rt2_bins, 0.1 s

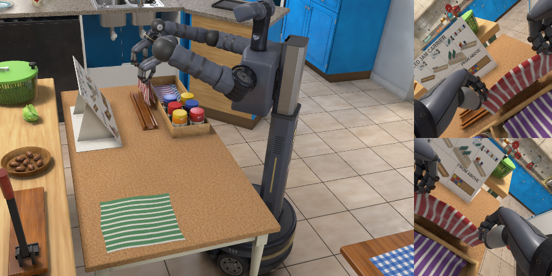R 671 -63 155, -5 5 -100, 72 69 0, 0, tips 15 43 122, 21 55 125, 4 54 124, -12 51 122, -27 52 109. L 558 78 153, 4 -5 -100, -83 -56 -1, 0, tips 16 -46 121, 21 -58 125, 4 -57 124, -12 -54 121, -27 -57 109. Base. Camera -354 1826 1035, 27 -81 -52, -94 -35 5

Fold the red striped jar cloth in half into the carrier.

0 128 128 125 128 128 128 255 128 128 128 128 128 128 128 128 128 128 128 128 128 128 128 128 128 125 128 128 128 255 128 128 128 128 128 128 128 128 128 128 128 128 128 128 128 128 128 128
